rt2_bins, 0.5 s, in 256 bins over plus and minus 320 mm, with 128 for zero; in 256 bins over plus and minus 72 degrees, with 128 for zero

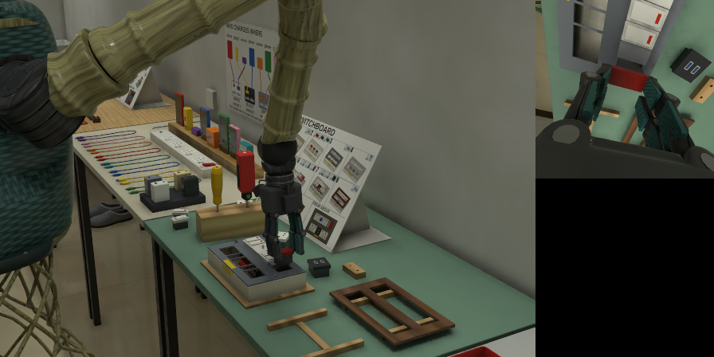R 551 -325 108, -2 -12 -99, 98 -22 1, 44. Base. Camera -431 -1473 789, 60 73 -32, 77 -64 -2

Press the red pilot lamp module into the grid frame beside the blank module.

0 128 128 125 128 128 128 178 128 128 128
